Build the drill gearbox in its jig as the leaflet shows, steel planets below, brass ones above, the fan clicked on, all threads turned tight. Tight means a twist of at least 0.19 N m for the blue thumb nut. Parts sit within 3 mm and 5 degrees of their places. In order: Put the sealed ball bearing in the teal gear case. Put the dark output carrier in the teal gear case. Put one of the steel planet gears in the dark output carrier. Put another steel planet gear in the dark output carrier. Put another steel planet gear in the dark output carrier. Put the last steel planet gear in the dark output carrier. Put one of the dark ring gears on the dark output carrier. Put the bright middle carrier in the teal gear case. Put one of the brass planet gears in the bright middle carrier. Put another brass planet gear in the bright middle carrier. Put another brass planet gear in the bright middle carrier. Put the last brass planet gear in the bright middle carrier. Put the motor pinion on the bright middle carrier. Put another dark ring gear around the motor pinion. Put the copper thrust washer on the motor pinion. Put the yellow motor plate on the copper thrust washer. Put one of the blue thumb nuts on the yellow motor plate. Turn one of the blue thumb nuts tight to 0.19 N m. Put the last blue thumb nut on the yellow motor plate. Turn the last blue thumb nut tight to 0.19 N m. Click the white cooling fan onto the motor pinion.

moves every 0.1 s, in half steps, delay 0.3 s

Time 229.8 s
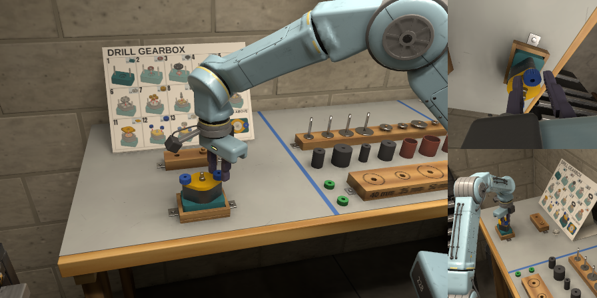C530 R493605405500600501575501434030e559521369

R501500486500388500500
R505500488500388500500
R509500489500388500500
R511500491500388500500
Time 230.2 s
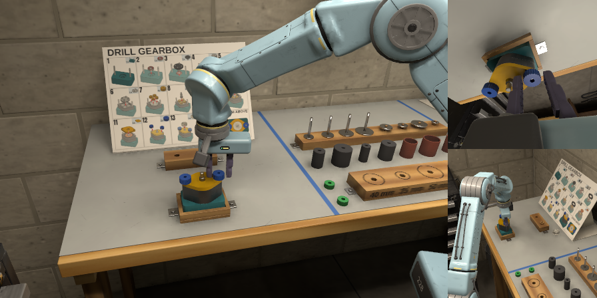C530 R492604402499600500599501514030e562520374

R513500493500388500500e518498531
R512500495500388500500e520498533
R514500499500390500500
R514500501500392500500
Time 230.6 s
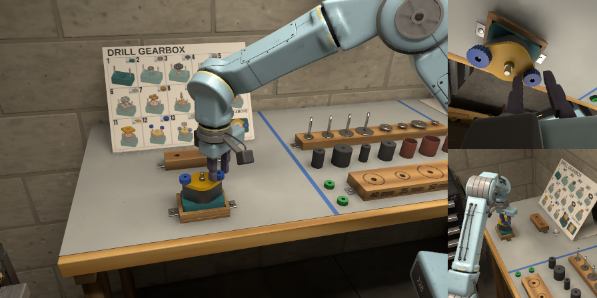C530 R494605399499600500554500584030e565519380

R514500503500392500500
R512500507500392500500
R509500509500394500500
R507502511500396500500
